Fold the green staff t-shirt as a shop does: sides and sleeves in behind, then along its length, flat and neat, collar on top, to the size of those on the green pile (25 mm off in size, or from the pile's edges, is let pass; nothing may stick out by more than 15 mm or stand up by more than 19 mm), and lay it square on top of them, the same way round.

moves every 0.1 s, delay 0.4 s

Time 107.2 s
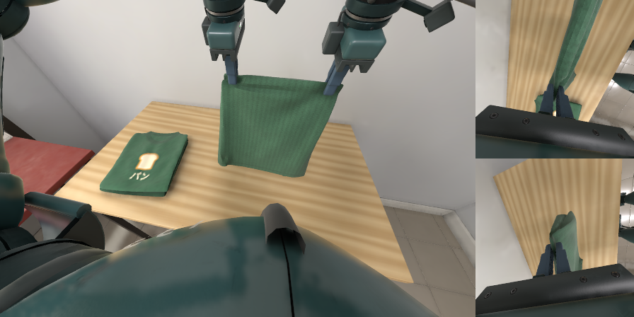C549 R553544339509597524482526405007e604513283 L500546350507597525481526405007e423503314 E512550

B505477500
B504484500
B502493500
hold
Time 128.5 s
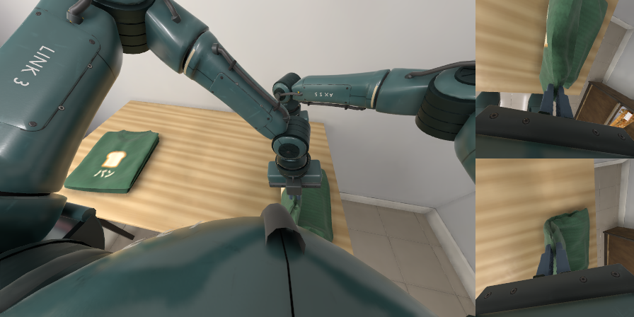C550 R550604354527596495594472481007e578529300 L541603299527596494594472480007e465507317 E512550

R515500497 L515500497e513503496 B500516500
R516500497 L515500497e513501495 B500515500
R514500497 L514499498 B500515500
R514500497 L514499497 B500514500
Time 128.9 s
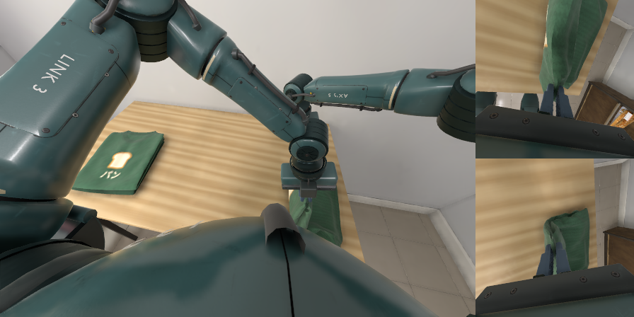C550 R558604352527596495594472481007e585528298 L549603297527596494594472480007e472509316 E512550

R513500497 L513500498 B500513500
R513500497 L512500498 B500513500
R512500498 L512500497 B500512500
R510499498 L511500497 B500511500
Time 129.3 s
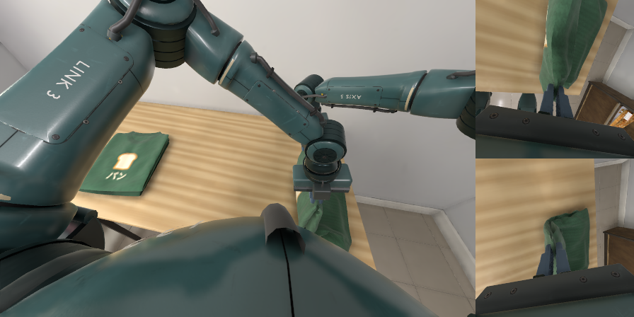C549 R564604351527596495594472481007e590527296 L555603296527596494594472480007e477510315 E512550

R509499498 L510500498 B500510500
R509500498 L509500498 B500509500
R508500498 L508500499 B500508500
R507500499 L507500499 B500507500
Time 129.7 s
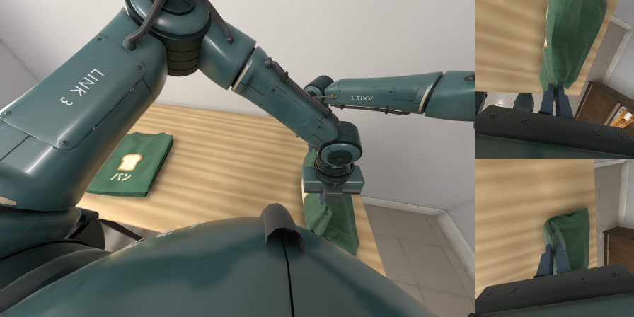C550 R570605350527596495594472481007e594527294 L560603295527596494594472480007e481513314 E512550

R506500499 L505500499 B500506500
R505500499 L504499499 B500505500
R503500499 L504499499 B500504500
R502500499 B500503500
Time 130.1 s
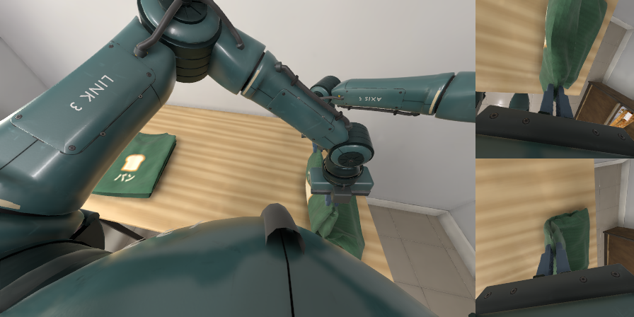C550 R573604349527596495594472481007e597527293 L564603294527596494594472480007e484514313 E512550

L501500500
R501500500 L501500500
hold
hold
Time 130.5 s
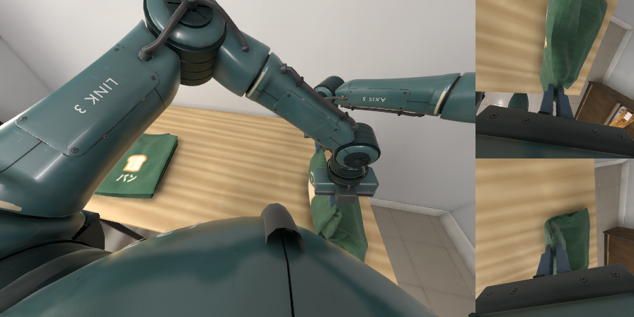C550 R576604349527596495594472481007e598527292 L567603294527596494594472480007e486515312 E512550

hold
R498502500 L498502500
R495505501 L495505501
R493507502 L493508502
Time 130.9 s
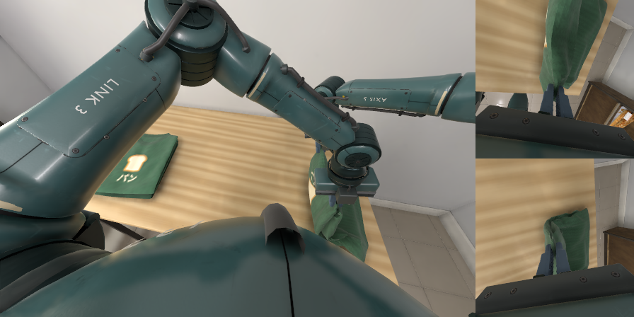C550 R576604349527596495594472481007e598527292 L567603294527596494594472480007e486515312 E512550

R492508502 L492509502e494507506
R491509502 L490510502e492511508
R490511502 L489511502e492509507
R488512502 L488512503
R488512502 L488513503
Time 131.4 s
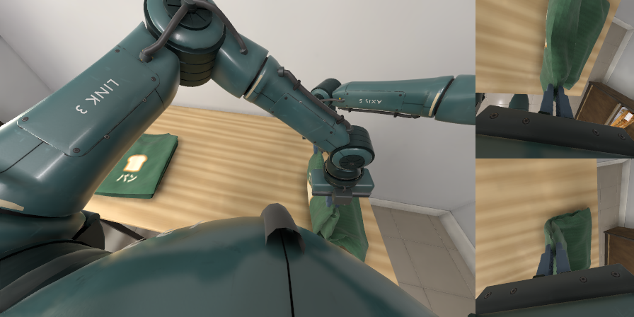C550 R574606349527596495594472481007e597528293 L565605294527596494594472480007e485516313 E512550

R486514503 L487514502
R485514503 L486514503
R485514503 L484514503
R484515503 L484515504
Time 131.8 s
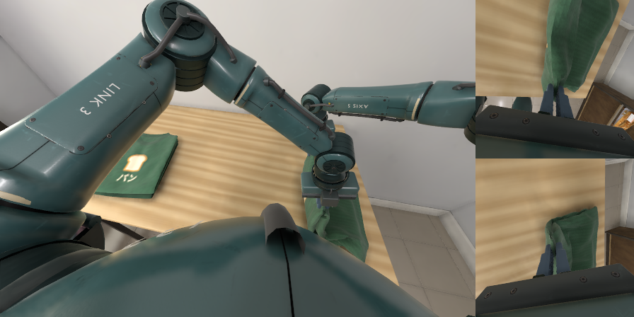C550 R570611350527596494594472481007e593531295 L561609295528596494594472480007e481519316 E512550

R483515504 L483515504
R483514504 L483515503
R483514503 L483515503500500501500e494501503
R483515503 L483515504
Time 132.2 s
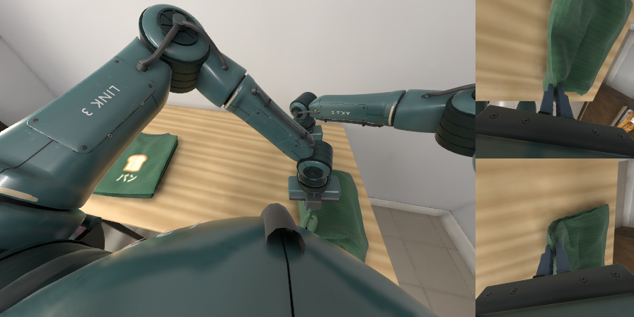C550 R563617351527596494594472481007e588535298 L554616296528596494594472480007e478521318 E512550

R483514503 L482515504e489508506
R483513504 L481514504e484512508
R483513504 L482513503e485512507
R483512503 L483513503e484515507
